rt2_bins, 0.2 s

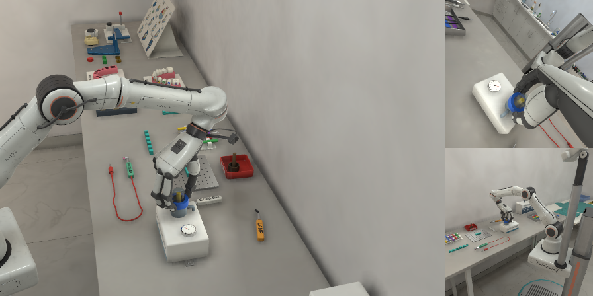R 597 -133 122, 0 -1 -100, -99 -13 0, 48, tips 11 30 176, 35 97 178, 11 102 178, -15 61 79, -31 59 72. Base. Camera 40 -1182 1028, 47 71 -52, 84 -54 3

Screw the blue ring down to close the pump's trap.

0 128 128 128 128 128 128 193 120 108 135 130 136 130 130 138 132 128 128 128 128 128 128 128 128 128
